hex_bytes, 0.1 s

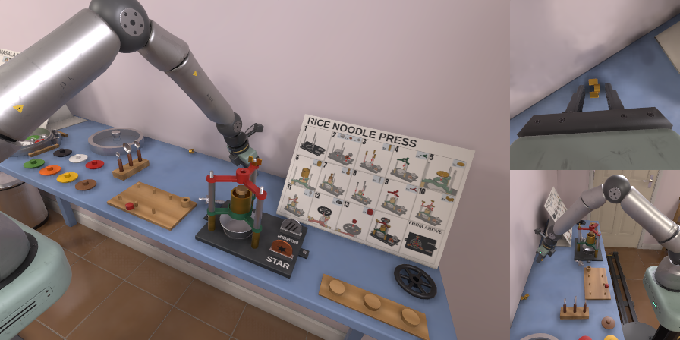R 29 475 785, 36 88 30, 63 0 -77, 38. Base. Camera 490, 5 51 86, 100 -9 0

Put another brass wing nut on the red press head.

800800800800800800FFF800800800
